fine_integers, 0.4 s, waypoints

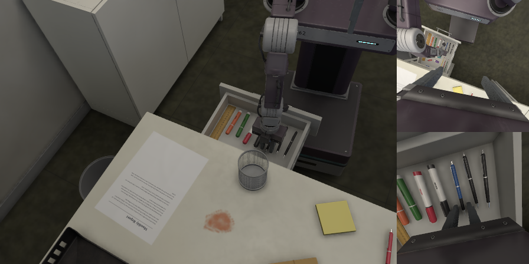R 408 -144 13, 2 0 -100, 17 98 0, 24. L 401 71 634, 0 0 -100, 0 100 0, 110. Camera 1067 -46 1219, -46 -26 -85, -33 94 -11
40837,-14439,1334,2708,31099,25,2431,40101,7113,63431,-1,-31401,-13,11000

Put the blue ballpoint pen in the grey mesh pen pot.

40855,-14406,1357,2705,31124,24,528,40109,7091,63414,-1,-31410,-10,11000
